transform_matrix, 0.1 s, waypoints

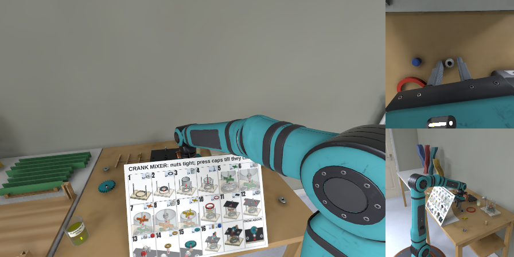R 506 301 817, -19 -10 -98, -43 90 0, 34. Base. Camera -66 252 1393, 88 6 -47, 7 -100 -1
matrix: -0.882 -0.431 -0.189 0.506 -0.420 0.902 -0.095 0.301 0.212 -0.005 -0.977 0.817; gripper: 0.034
base: 0.000 0.000 0.000

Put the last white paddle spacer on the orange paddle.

matrix: -0.882 -0.432 -0.188 0.506 -0.422 0.902 -0.092 0.301 0.209 -0.001 -0.978 0.817; gripper: 0.011
